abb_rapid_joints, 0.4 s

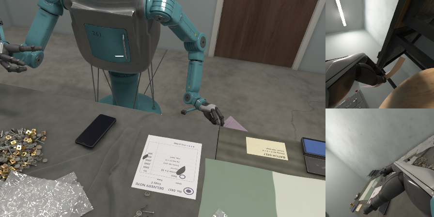R joints 46 19 -6 110 85 -57 52, 584 -79 951, -15 99 3, 99 15 2, 96, tips 15 -12 123, 21 106 124, 4 106 125. L joints -25 27 -1 79 -101 -69 155, 270 567 535, 56 64 -53, -35 -40 -85, 0, tips 15 -39 125, 21 -49 125, 4 -47 126. Torso joints 106. Camera 1241 501 1396, -75 -16 -64, -24 97 4
T_ROB_R: MoveAbsJ [46.1,19.5,-6.4,110.4,85.1,-56.7,52.2], vmax, fine, tool0;
T_ROB_R: g_MoveTo 96.0;
T_ROB_R: Set_thumb [15.0,-12.0,123.1];
T_ROB_R: Set_index [21.2,105.6,124.3];
T_ROB_R: Set_middle [4.0,106.3,125.3];
T_ROB_L: MoveAbsJ [-24.6,27.5,-1.3,79.4,-101.3,-69.2,154.8], vmax, fine, tool0;
T_ROB_L: g_MoveTo 0.0;
T_ROB_L: Set_thumb [14.8,-39.3,125.4];
T_ROB_L: Set_index [20.8,-48.7,125.0];
T_ROB_L: Set_middle [3.6,-47.3,125.7];
Set_torso [106.3];

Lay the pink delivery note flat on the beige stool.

T_ROB_L: MoveAbsJ [-20.6,25.0,-5.1,70.2,-104.3,-72.0,159.7], vmax, fine, tool0;
T_ROB_L: Set_thumb [15.7,-47.9,123.0];
T_ROB_L: Set_index [20.5,-46.4,123.2];
T_ROB_L: Set_middle [4.1,-44.2,124.0];
